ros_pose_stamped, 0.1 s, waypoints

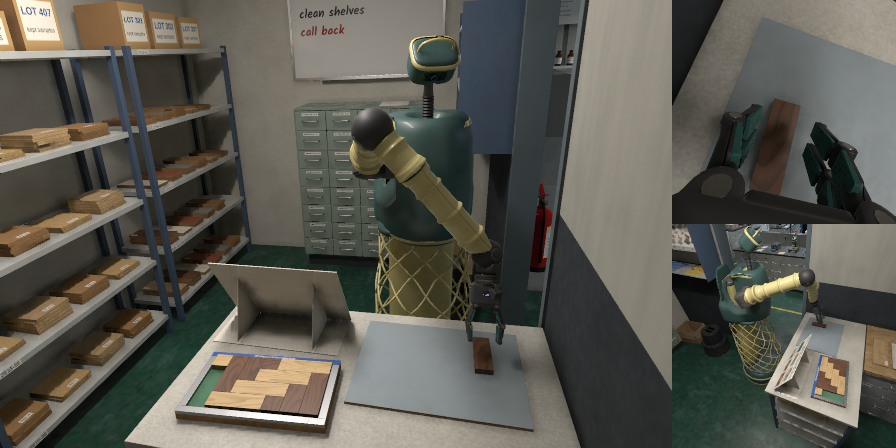R 692 106 92, 44 -6 -90, -14 -99 0, 64. Base. Camera 1777 -173 860, -93 -10 -36, -9 99 -5
pose: {position: {x: 0.6918, y: 0.1058, z: 0.0919}, orientation: {x: 0.971, y: -0.070, z: 0.226, w: 0.016}}
gripper: {position: 0.0643}
base: {forward: 0.0000, left: 0.0000, turn_left: 0.000}

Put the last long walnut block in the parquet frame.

pose: {position: {x: 0.6917, y: 0.1073, z: 0.0775}, orientation: {x: 0.971, y: -0.069, z: 0.227, w: 0.016}}
